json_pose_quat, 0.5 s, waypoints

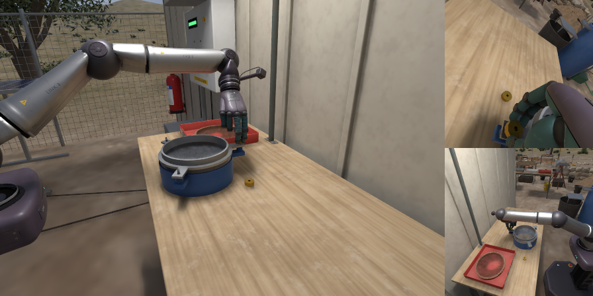R 664 -121 905, 0 -1 -100, -47 -88 1, 18, tips 14 30 124, 24 63 125, 6 62 125, -11 43 56, -22 41 51. Base. Camera 243 -674 1162, 50 77 -39, 83 -56 -4
{"arm": {"position": [0.664, -0.121, 0.905], "rotation": [0.003, 0.970, -0.241, 0.000], "gripper": 0.018, "thumb": [0.014, 0.030, 0.124], "index": [0.024, 0.063, 0.125], "middle": [0.006, 0.062, 0.125], "ring": [-0.011, 0.043, 0.056], "little": [-0.022, 0.041, 0.051]}, "base": [0.000, 0.000, 0.000]}

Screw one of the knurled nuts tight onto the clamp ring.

{"arm": {"position": [0.665, -0.120, 0.903], "rotation": [0.003, 0.972, -0.233, -0.001], "thumb": [0.014, 0.028, 0.124], "index": [0.024, 0.064, 0.125], "middle": [0.006, 0.064, 0.125], "little": [-0.021, 0.041, 0.052]}}
